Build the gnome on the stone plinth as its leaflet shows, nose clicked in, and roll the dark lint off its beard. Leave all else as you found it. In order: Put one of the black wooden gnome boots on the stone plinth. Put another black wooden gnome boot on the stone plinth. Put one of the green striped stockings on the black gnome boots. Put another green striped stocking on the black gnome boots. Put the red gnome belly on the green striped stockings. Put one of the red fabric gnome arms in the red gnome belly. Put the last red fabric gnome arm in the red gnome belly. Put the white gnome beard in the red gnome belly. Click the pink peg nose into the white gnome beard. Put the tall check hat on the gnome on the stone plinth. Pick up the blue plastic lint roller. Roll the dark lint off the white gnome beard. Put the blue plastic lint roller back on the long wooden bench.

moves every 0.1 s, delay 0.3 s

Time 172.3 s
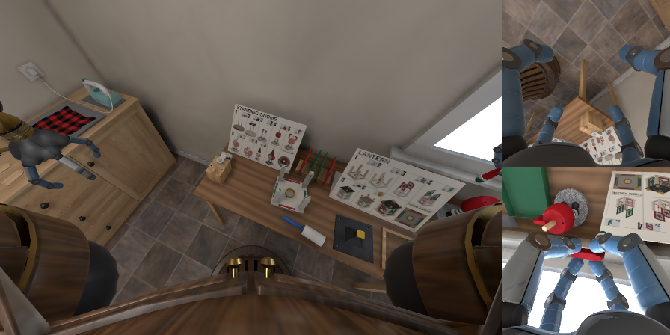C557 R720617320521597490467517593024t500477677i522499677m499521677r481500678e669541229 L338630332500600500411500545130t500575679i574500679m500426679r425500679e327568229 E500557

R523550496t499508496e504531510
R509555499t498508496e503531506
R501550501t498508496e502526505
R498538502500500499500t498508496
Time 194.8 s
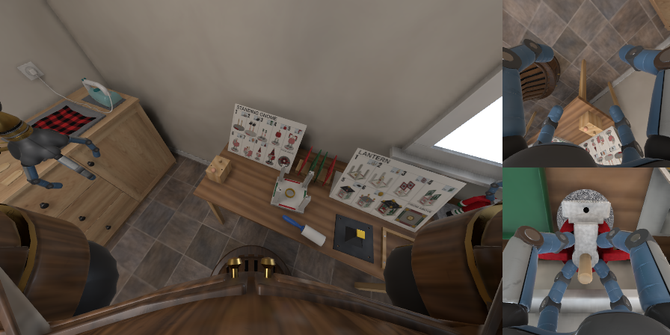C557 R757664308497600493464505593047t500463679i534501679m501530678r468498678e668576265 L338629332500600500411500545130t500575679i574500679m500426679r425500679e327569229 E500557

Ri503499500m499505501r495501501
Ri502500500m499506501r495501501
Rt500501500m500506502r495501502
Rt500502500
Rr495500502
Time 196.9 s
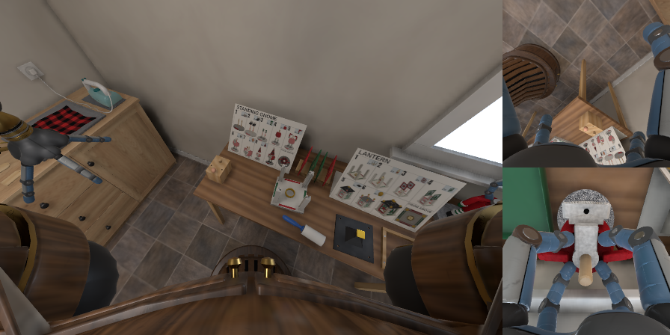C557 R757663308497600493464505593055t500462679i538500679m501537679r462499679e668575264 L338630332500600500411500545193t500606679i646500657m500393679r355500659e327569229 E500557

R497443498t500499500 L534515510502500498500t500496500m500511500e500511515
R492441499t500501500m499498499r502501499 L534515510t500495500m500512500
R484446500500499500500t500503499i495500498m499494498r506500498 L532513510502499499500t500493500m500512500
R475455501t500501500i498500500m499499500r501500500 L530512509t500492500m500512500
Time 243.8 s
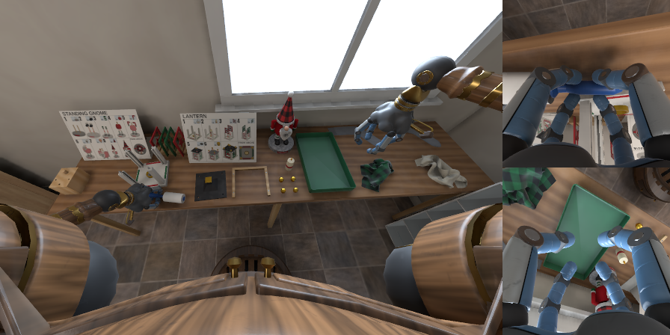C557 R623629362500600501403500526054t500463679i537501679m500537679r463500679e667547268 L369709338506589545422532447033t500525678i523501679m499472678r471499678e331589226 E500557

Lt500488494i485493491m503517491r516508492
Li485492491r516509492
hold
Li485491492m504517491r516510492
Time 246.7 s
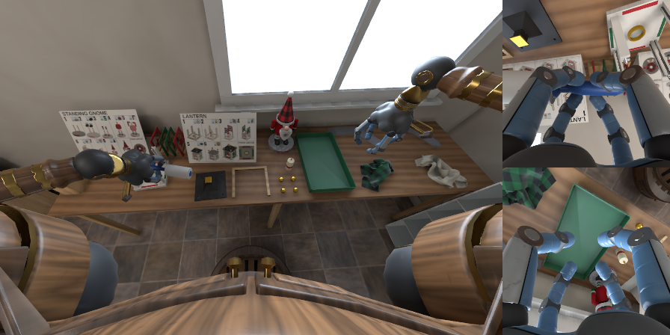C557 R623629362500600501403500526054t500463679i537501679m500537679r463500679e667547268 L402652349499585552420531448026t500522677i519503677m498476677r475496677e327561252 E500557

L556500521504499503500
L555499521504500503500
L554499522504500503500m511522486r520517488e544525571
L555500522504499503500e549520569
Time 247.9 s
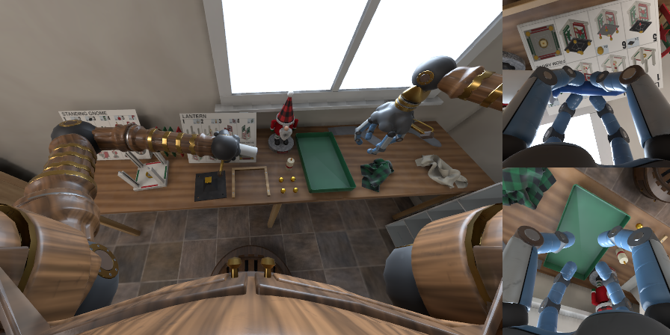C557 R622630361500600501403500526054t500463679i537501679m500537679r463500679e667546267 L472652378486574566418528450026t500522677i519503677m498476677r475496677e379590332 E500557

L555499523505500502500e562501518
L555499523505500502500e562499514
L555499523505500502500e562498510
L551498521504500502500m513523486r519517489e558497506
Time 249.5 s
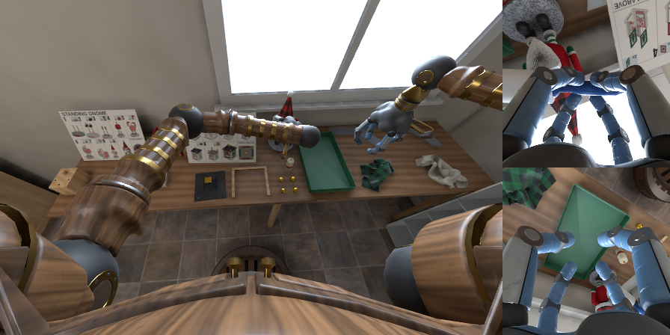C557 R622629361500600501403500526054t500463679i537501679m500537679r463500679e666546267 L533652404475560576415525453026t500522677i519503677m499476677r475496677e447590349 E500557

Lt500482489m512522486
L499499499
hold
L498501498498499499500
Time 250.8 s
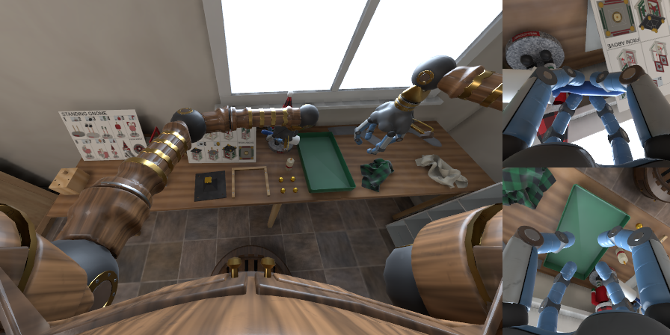C557 R622629361500600501403500526054t500463679i537501679m500537679r463500679e666546267 L527661404467585542428506431026t500521677i519503677m499476677r475496677e450594347 E500557

L498500510
L497505506
L495510504
R499499499 L493514503
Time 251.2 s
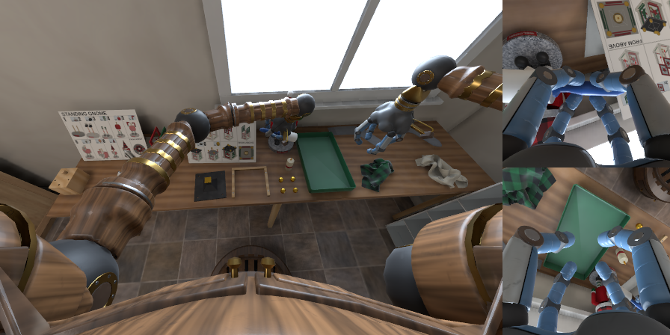C557 R622629361500600501403500526054t500463679i537501679m500537679r463500679e666546266 L527662410467587537429503430026t500521677i519503677m499476677r475496677e452593347 E500557

L493517501
L493518499
L493517499e500506498
L493515499
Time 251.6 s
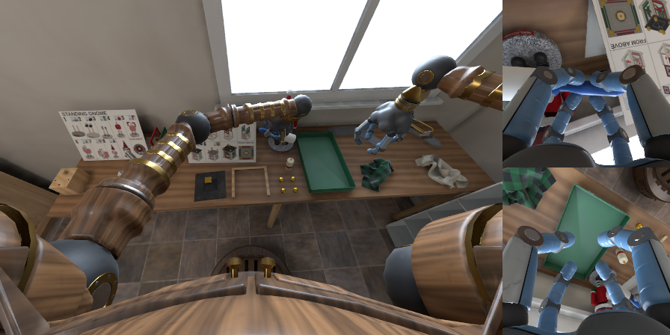C557 R622629361500600501403500526054t500463679i537501679m500537679r463500679e666546267 L525666413467587537429503430025t500522677i520504677m500477677r476496677e451595347 E500557

L494511500i481484488m510522487r518518490
L496505499
L499497499
L502489499
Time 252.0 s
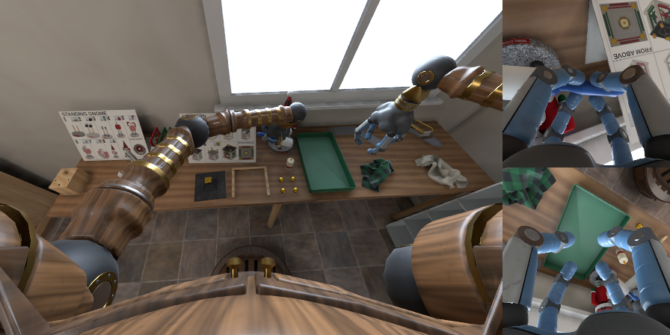C557 R622630361500600501403500526054t500463679i537501679m500537679r463500679e666546266 L522674413467587538429503430025t500522677i520504677m500477677r476496677e450599346 E500557

L504483499
L505480499
L506479499
L506479499
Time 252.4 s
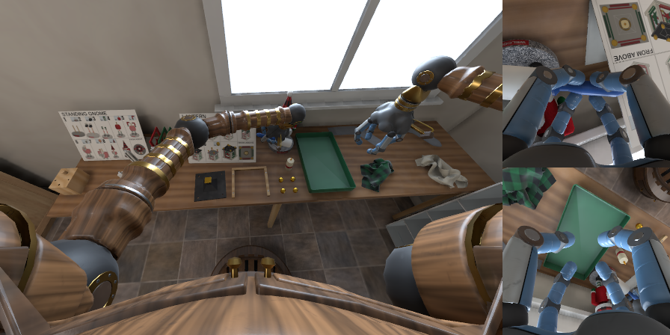C557 R622630361500600501403500526054t500463679i537501679m500537679r463500679e666546266 L522674413467587538429503430025t500522677i520504677m500477677r476496677e450599346 E500557

L506481495t500481488r517518491
L505486487e504493502
L504489479503501500500
L504489473509504501500
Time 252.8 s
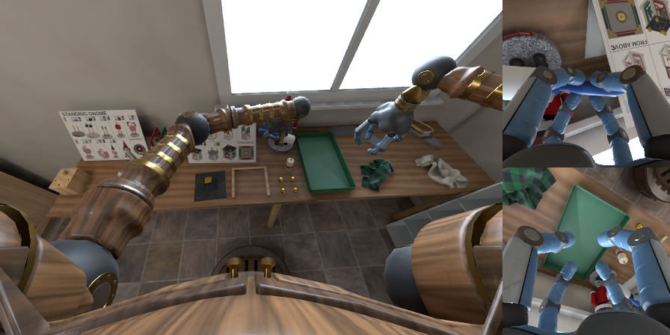C557 R622630361500600501403500526054t500463679i537501679m500537679r463500679e666546266 L525666413467587538429503430025t500522677i520504677m500477677r476496677e451595347 E500557

L506487475516507502500
L509484488522511502500
L511483499523512503500e501489503
L508487502518509503500
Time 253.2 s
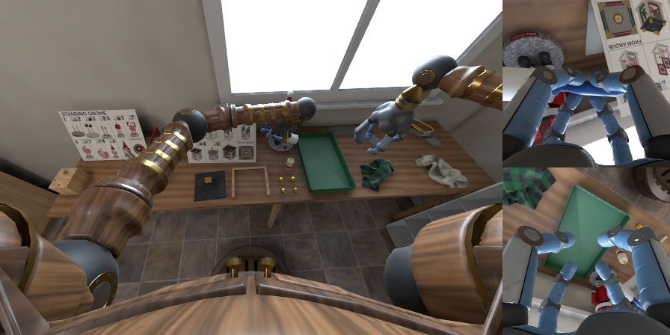C558 R622629361500600501403500526054t500463679i537501679m500537679r463500679e666546266 L527660405468584544427507432025t500521677i520503677m500476677r475496677e449594347 E500557

L505491501512506501500
L502495499
hold
hold
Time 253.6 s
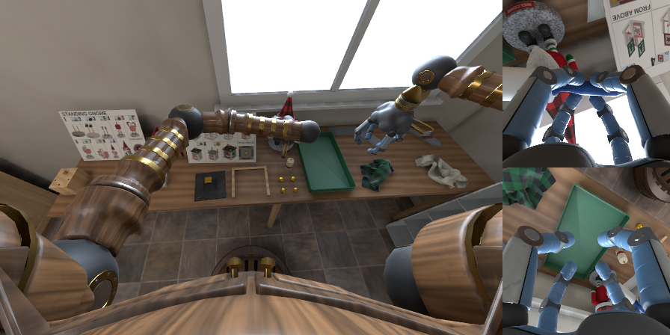C557 R622629361500600501403500526054t500463679i537501679m500537679r463500679e666546267 L532653404474564572417523450025t500521677i520503677m500476677r475496677e447591349 E500557

hold
L495493495
L491486489
L486478484
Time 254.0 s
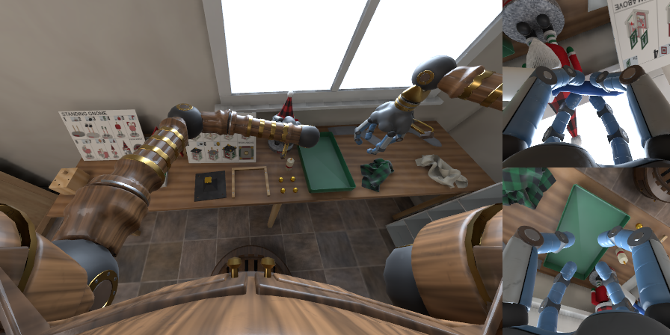C557 R622629361500600501403500526054t500463679i537501679m500537679r463500679e666546267 L533652404476561576415525453025t500521677i520503677m500476677r475496677e447590349 E500557

L484475481
L486478483e492491502
L491485488e496492502
L495492494
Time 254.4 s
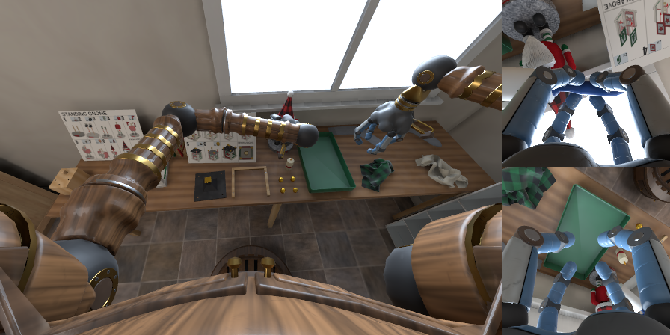C557 R622629361500600501403500526054t500463679i537501679m500537679r463500679e666546266 L529645399476561576415525453025t500521677i520503677m500476677r475496677e443589349 E500557

hold
hold
hold
hold
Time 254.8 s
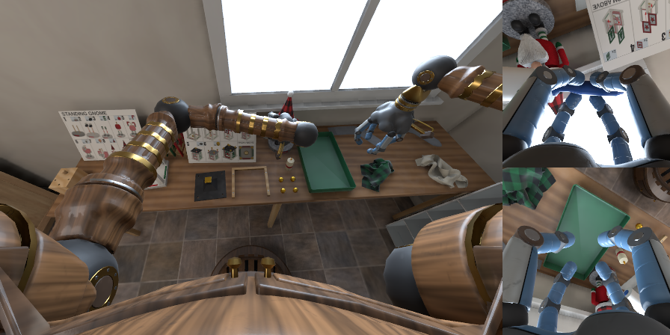C557 R622629361500600501403500526054t500463679i537501679m500537679r463500679e666546267 L525640395476561576415525453025t500521677i520503677m500476677r475496677e439585351 E500557

hold
L499488499
L499475499e502484503
L499461499e504461506
L499450498e503442507
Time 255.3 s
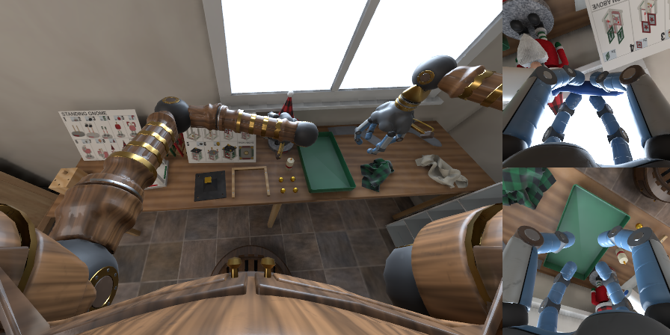C557 R622629361500600501403500526054t500463679i537501679m500537679r463500679e666546267 L525640395476561575415525453025t500521677i520503677m500476677r475496677e439585350 E500557

L497440497e501445504
Re499500504 L492439495e494457501
L476452490498499498500e479453498
L458472484497499497500e461459495
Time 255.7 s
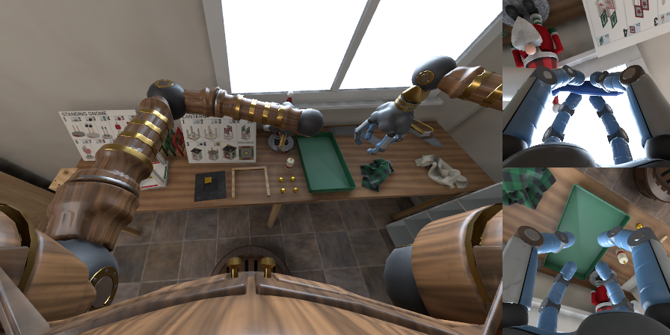C557 R622629361500600501403500526054t500463679i537501679m500537679r463500679e666546266 L525624395476561576415525453025t500521677i520503677m500476677r475496677e439569353 E500557

L448496480496499497500e450484494
L445518478495499497500e448508493
L446529479495499497500e448518491
L447532479495499496500t501482489m510523486e446520487
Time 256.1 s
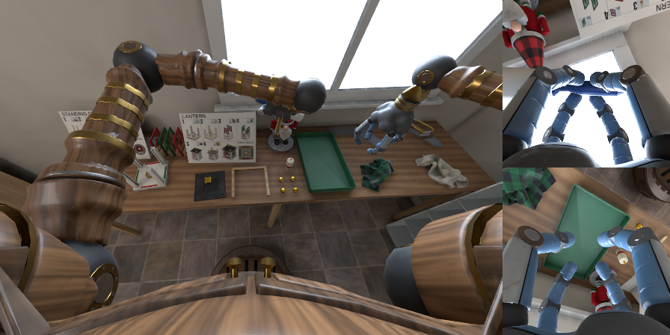C557 R622629361500600501403500526054t500463679i537501679m500537679r463500679e666546267 L516604391477563575416526452025t500521677i520503677m500476677r475496677e428549352 E500557

L448533479495499496500e444521483
L447532478496499497500e445520480
L447531478496499497500e444519475
L448530478495499496500e444515469
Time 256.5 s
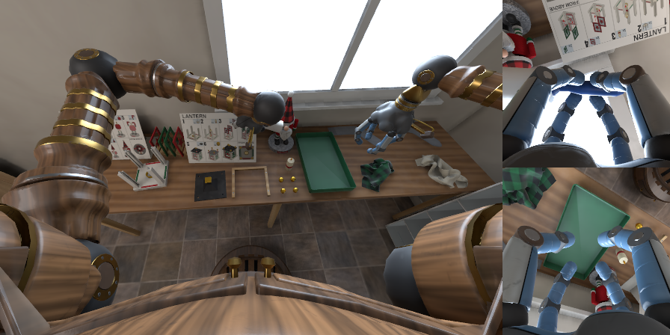C557 R622629361500600501403500526054t500463679i537501679m500537679r463500679e667546266 L490617381481569569418527450025t500521677i520503677m500476677r475496677e398556345 E500557

Re499504504 L447532478495499497500e444516464
L448530479496499497500e445514460
L448532479495500496500e447512453
L448531479495500496500e447508447
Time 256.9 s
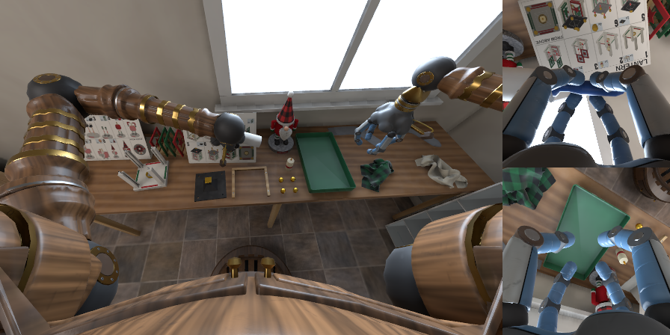C557 R622630361500600501403500526054t500463679i537501679m500537679r463500679e667546267 L470630373483574565420528448025t500521677i520503677m500476677r475496677e380563337 E500557

L447530478496499497500e450505444
L448530478496499497500e455503441
L448531478495500496500e459501435
L448531479495500496500e464497434
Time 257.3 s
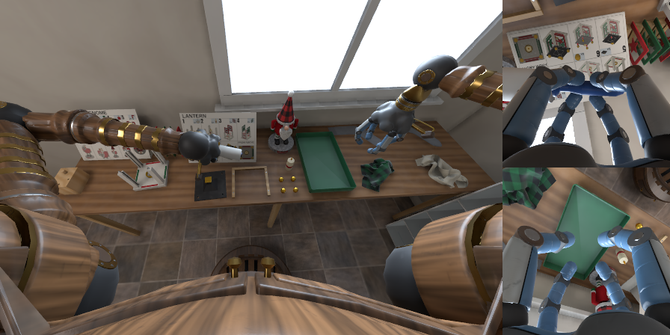C557 R622629361500600501403500526054t500463679i537501679m500537679r463500679e667546266 L448644365487579560421529446025t500521677i520503677m500476677r475496677e355567316 E500557

L448531479496499496500e470493436
L448530479496499496500
L448530479495500496500
L448531478495500496500
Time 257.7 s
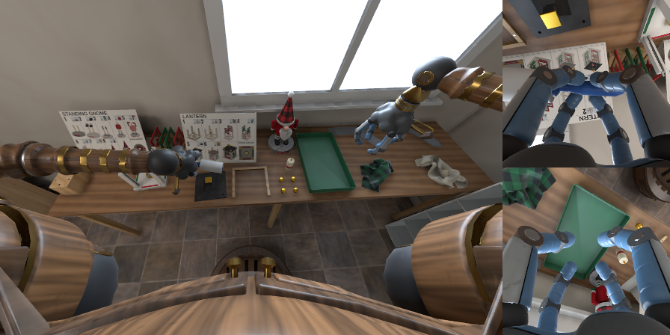C557 R623630361500600501403500526054t500463679i537501679m500537679r463500679e667547267 L425659356490583555423529443025t500521677i520503677m500476677r475496677e337568289 E500557

L448531479496500497500e490486454
L448530479496500497500e495486461
L448530479496499496500e497484468
L449531479496499496500
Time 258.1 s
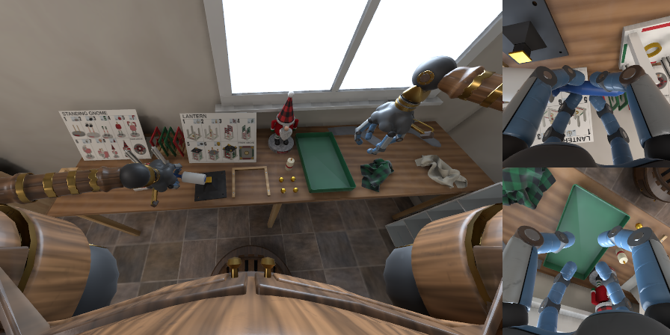C557 R623629362500600501403500526054t500463679i537501679m500537679r463500679e667546267 L403673347495587550425529441025t500521677i520503677m500476677r475496677e328564262 E500557

L454534482496500497500
L462537487496500497500
L479537496
L494534504
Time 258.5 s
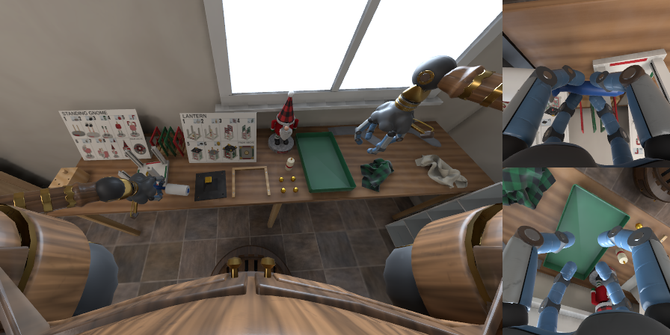C557 R623629362500600501403500526054t500463679i537501679m500537679r463500679e667546267 L380687338499589545427529439025t500521677i520503677m499476677r475496677e327558246 E500557

L501525506t501482489i480485487m510523486
L502515503
L502506500
hold
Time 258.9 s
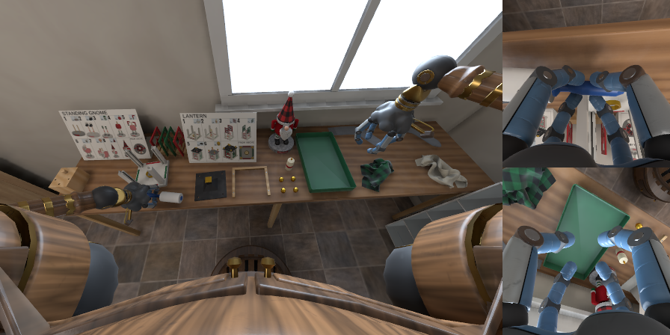C557 R623629362500600501403500526054t500463679i537501679m500537679r463500679e667546268 L370704336501591542427530438025t500521677i520503677m499476677r475496677e327565246 E500557

Lt501482489i481485488
hold
hold
hold
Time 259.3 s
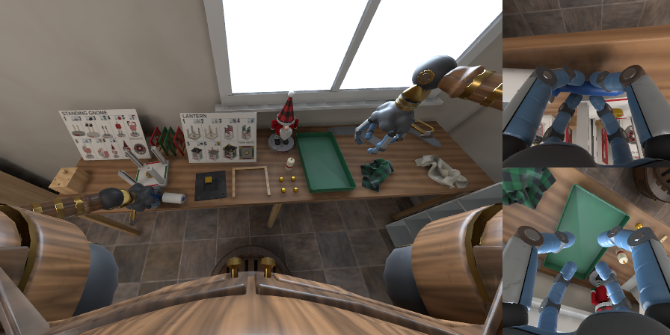C557 R623629362500600501403500526054t500463679i537501679m500537679r463500679e667546267 L370708337501591541427529438025t500521677i519503677m499476677r475496677e327570247 E500557

hold
L501499500
hold
hold
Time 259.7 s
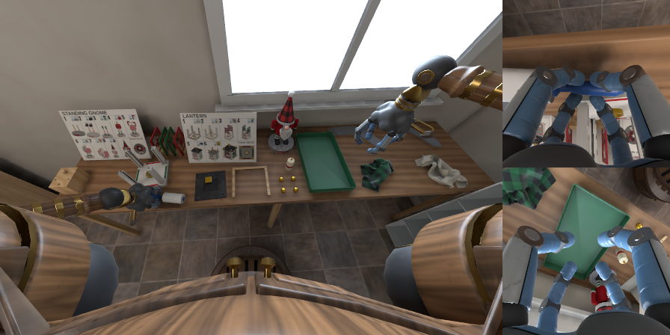C557 R623629362500600501403500526054t500463679i537501679m500537679r463500679e667546267 L370708337501591541427529438025t500521677i520503677m499476677r475496677e327570247 E500557

hold
Lt501491495i490496495m504512494r509506496
Lt500499500i499500500m500501500r501500500
Lt500501500i501500500m500499500r499500500
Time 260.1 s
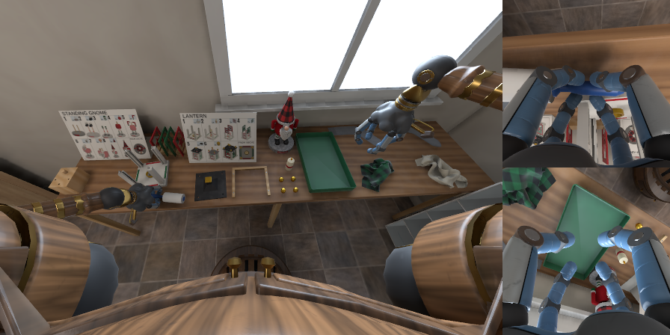C557 R623629362500600501403500526054t500463679i537501679m500537679r463500679e667546267 L370708337501591541427529438025t500521677i520503677m499476677r475496677e327570248 E500557

Lt500501500i502499500m501498500r499501500
Lt500502499i502499499m501498499r498502499
Lt500502500i503499500m501498500r498502500
Lt500510500i513497501m501491500r490503500
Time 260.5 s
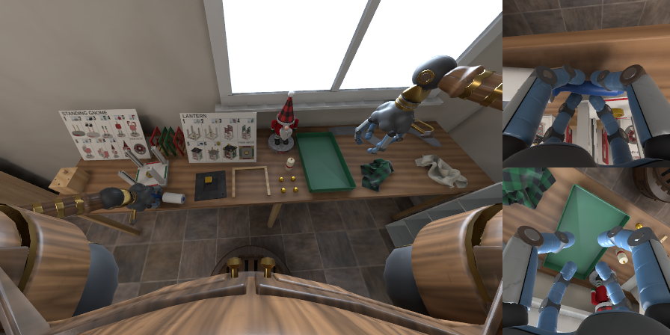C557 R623629362500600501403500526054t500463679i537501679m500537679r463500679e667546267 L370708337501591541427529438030t500523678i521504677m498474678r473494678e327570248 E500557

Lt500511501i513497501m501492501r488504501
Lt500508501i510498501r492503501
Li504499501m500497501r499502501
Li502499501
hold
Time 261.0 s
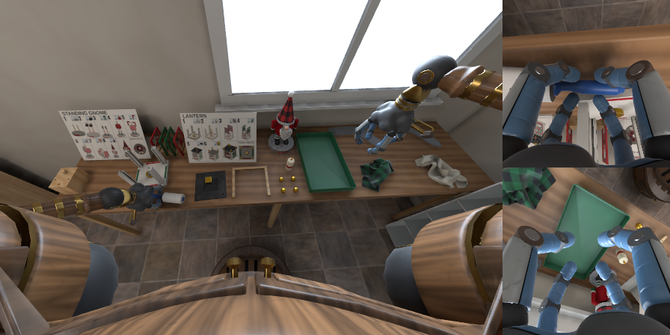C557 R623629362500600501403500526054t500463679i537501679m500537679r463500679e667546267 L370708337501591541427529438046t500533678i531502678m500468678r465498678e327570248 E500557

hold
L500489496
L499477494
L499463491
L499451490e501450495
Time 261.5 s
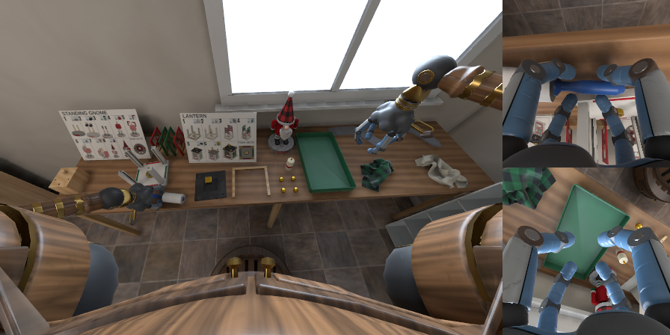C557 R623629362500600501403500526054t500463679i537501679m500537679r463500679e667546267 L370708337501591541427529438051t500536679i535500679m500465678r464499678e327570248 E500557

L499442494e504438498
L501438499e509433504
L501437503e515429507
L501437504e517436497
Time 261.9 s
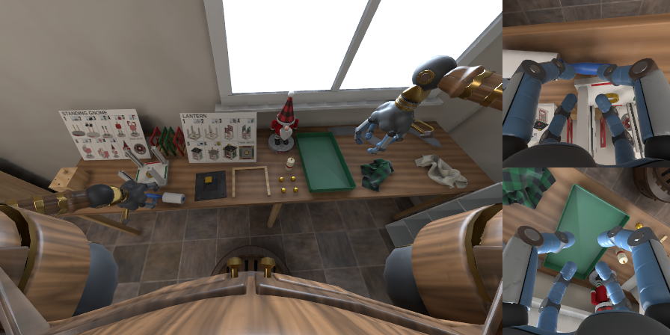C557 R623629362500600501403500526054t500463679i537501679m500537679r463500679e668546267 L370693334501591542428529438051t500536679i536500679m500465678r464500678e327555244 E500557

L501436504e517449483
L500436504e516458475
L500441503e515467474
L500449503e512479474
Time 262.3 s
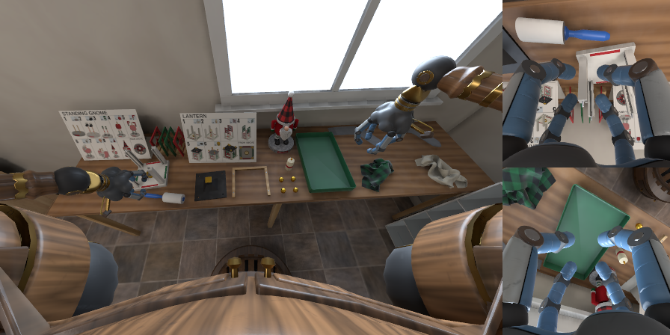C557 R623629362500600501403500526054t500463679i537501679m500537679r463500679e667546267 L370665335501591541427529437051t500536679i536500679m500465678r464500678e332526243 E500557

L500462503e507490478
L500475502e503499484
L499487501e500503491
Le499503497
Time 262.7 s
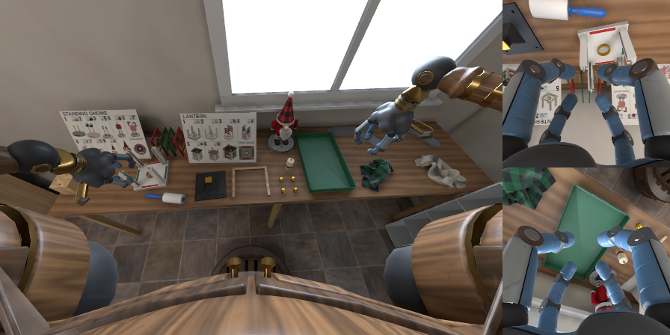C557 R623630362500600501403500526054t500463679i537501679m500537679r463500679e667547268 L370640337500591541427529437051t500536679i536500679m500465678r464500678e339512231 E500557

hold
hold
hold
hold
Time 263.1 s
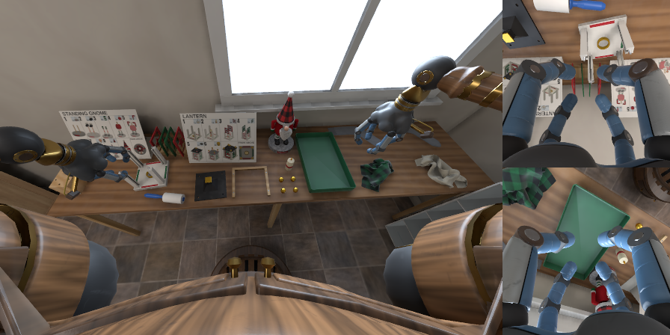C557 R623629362500600501403500526054t500463679i537501679m500537679r463500679e667546268 L370633337501591541427529438051t500536679i536500679m500465678r464500678e340511227 E500557

hold
hold
hold
hold
